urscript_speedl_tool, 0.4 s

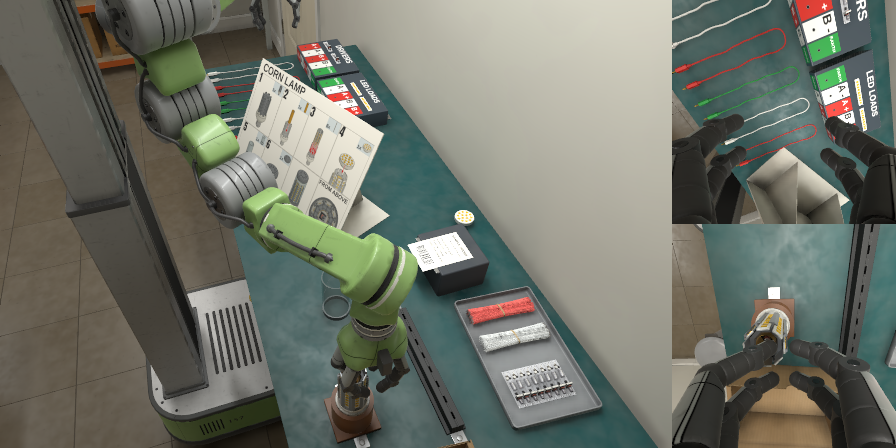R 44 716 366, -1 100 -1, 95 1 31, 11, tips 18 -14 146, 18 13 146, -18 13 146, -18 -13 146. L -165 617 1378, 9 99 -4, 99 -10 -8, 80, tips 18 48 147, 18 -48 147, -18 -48 147, -18 48 147. Base. Camera 1656, -1 72 69, 100 1 0

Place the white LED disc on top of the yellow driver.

speedl(in_tool([0.021, 0.020, -0.049, 0.00, 0.00, -0.09]), a=5) # right
rq_move(202) # right
set_thumb([0.000, -0.024, 0.000]) # right
set_index([0.000, 0.023, 0.000]) # right
set_middle([0.000, 0.022, 0.002]) # right
set_ring([0.000, -0.022, 0.000]) # right
speedl(in_tool([0.000, 0.000, 0.000, 0.00, 0.00, 0.00]), a=5) # left
rq_move(93) # left
set_thumb([0.000, 0.000, 0.000]) # left
set_index([0.000, 0.000, 0.000]) # left
set_middle([0.000, 0.000, 0.000]) # left
set_ring([0.000, 0.000, 0.000]) # left
set_base([0.000, 0.000, 0.000])
